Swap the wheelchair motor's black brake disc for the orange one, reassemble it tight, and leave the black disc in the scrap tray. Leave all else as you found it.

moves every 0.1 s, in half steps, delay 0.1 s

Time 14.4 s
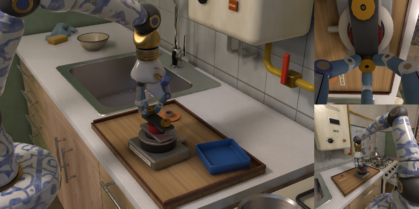C527 R493635509500600500400500495020t500482646i516510646m486509646e430547464

hold
Ri477483484
hold
Rt500513494i482486489m517492491
Rt500505498i493495497m506497497
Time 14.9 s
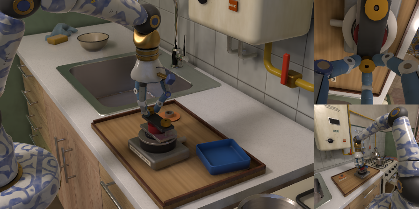C527 R493635509500600500402500482020t500482646i516509646m486509646e430547463

R500498500500504500500t500499500i500501500m499500500
R500498500500508500500t500499500i501501500m499501500
R500500500500514500500t500498500i501501500m499501500
R500500500500528500500i502500499m499501499
R500500500500548500500t500498499i502501499m498501499
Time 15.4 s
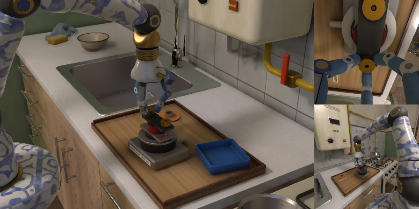C527 R493635509500600500401500487025t500480646i518511647m483510647e430547463

R500498498500574500500
R500498498500596500500t500499500m499500500
R500500500500608500500m498501501
R500500500500610500500t500499501
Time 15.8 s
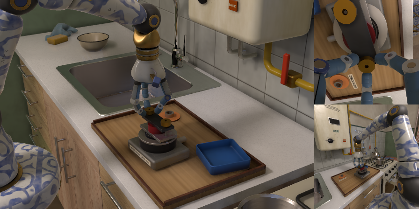C527 R493635509500600500407500536028t500478646i520512646m482511646e428546466

R500500500500610500500
R500500500500610500500m499500500
R500498500500610500500t500499500
R500498500500608500500
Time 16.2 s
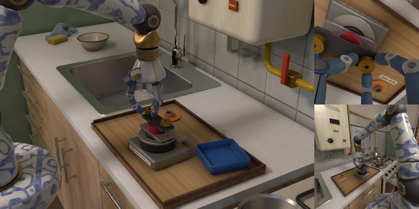C527 R493635509500600500460500592030t500477646i520512646m480512647e427545471

R500500500500608500500
R502500500500610500500
R500500500502610500500
R500500500502608500500
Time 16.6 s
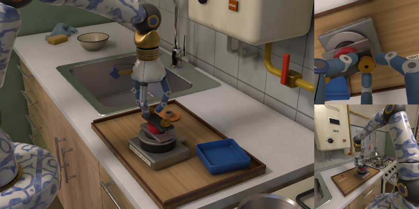C527 R493635509500600499537501593031t500476646i520512646m480512646e426544474

R500500500500608500500
R500500500500610500500
R500498500500610500500
R498498498500610500500
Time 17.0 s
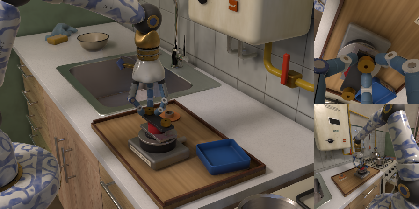C527 R493635509500600500592500539031t500476646i520512646m480512646e424544476

R500500498500610500500
R500500500500608500500
R500500500500608500500
R500500500500610500500
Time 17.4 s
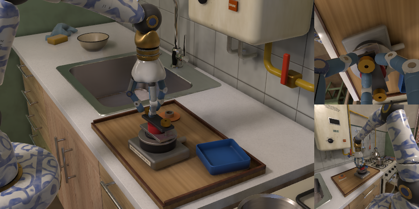C527 R493635509500600500593500463031t500476646i520512646m480512646e424544479

R500500500502610500500
R500500500500608498500e496500502
R500500500500608500500
R500498500500610500500
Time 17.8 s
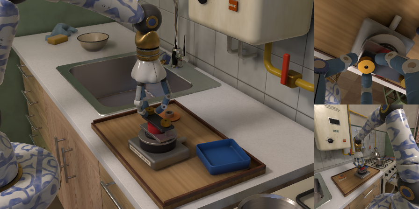C527 R493635509500600500538500408031t500476646i520512646m480512646e423543480

R500498500500610500500
R498500500500608498500
R500500500500610498500
R500500500500606500500t500502500i499499500m502499500
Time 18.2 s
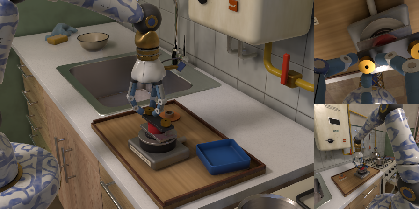C527 R493635509500600500462500408031t500476646i520512646m480512646e422543482

R500500500500582500500t500505500i497498500m504498500
R500500500500556500500
Rt500505500i497498500m504498500
R500498500500494500500t500499500i496498500m500499500
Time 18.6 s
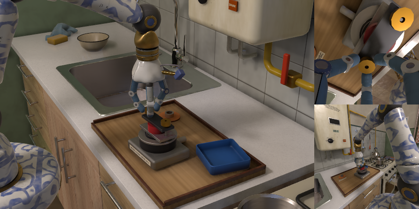C527 R493635509500600500416500446025t500480647i518511646m482511647e421543484

R500500498500450500500t500503499i496498499m504497498
R500500498500410500500t500508496i490494495m510493494
R500500500500388500500t500513494i486491491m516491491
R500498500500386500500t500513494i486491491m516492491
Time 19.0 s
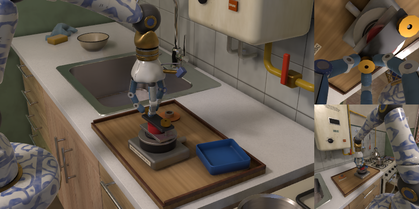C527 R493635509500600500436500423022t500481646i516510646m483509646e421543483

R500498500500386500500i487491492m516492492
R500498500500386500500
R500498500500384500500
R500498500500386500500
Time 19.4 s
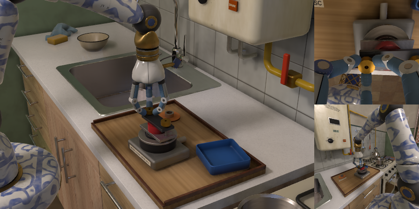C527 R493635509500600500513500401020t500482646i515510645m484509646e422543481

R500498500500386500500
R500498500500386500500
R500498500500386500500
R500498500500384500500
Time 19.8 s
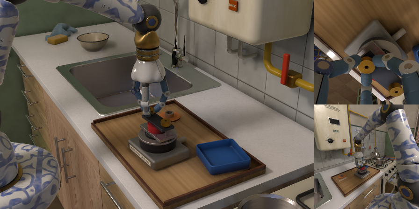C527 R493635509500600500582500443020t500482646i515510645m484509646e423544479

R500498500498384500500e507502484
R500498500498384500500
R500498500500386500500
R500498500500384500500
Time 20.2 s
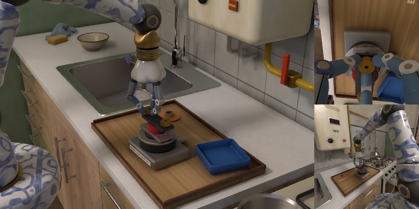C527 R493635509500600500598500522020t500482646i516510645m484509646e424544476

R500498500500384500500
R500498500500386500500
R500498500500386500500
R500498500500384500500
